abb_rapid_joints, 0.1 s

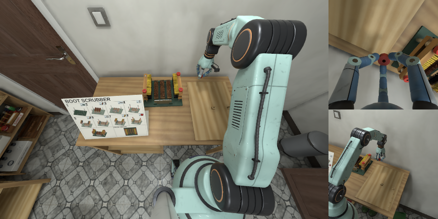R joints 4 42 74 1 58 -95, 604 -48 179, 0 1 -100, -1 100 1, 25, tips 0 -19 147, 19 11 146, -18 10 147. Torso joints 308. Base. Head 0 62. Camera 37 206 742, 47 0 -88, 0 -100 0
MoveAbsJ [4.4,42.1,74.2,0.7,58.1,-95.0], vmax, fine, tool0;
g_MoveTo 25.2;
Set_thumb [0.0,-19.1,146.9];
Set_index [19.0,11.1,146.2];
Set_middle [-18.1,10.0,146.7];
Set_torso [307.7];
Set_base [0.0,0.0,0.0];
Set_head [0.0,62.0];

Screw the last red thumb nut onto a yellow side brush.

MoveAbsJ [4.3,42.0,74.2,0.6,58.0,-95.0], vmax, fine, tool0;
g_MoveTo 10.1;
Set_thumb [0.0,-13.6,144.8];
Set_index [12.4,7.6,143.3];
Set_middle [-10.7,6.1,143.8];
Set_base [-15.4,22.3,0.1];
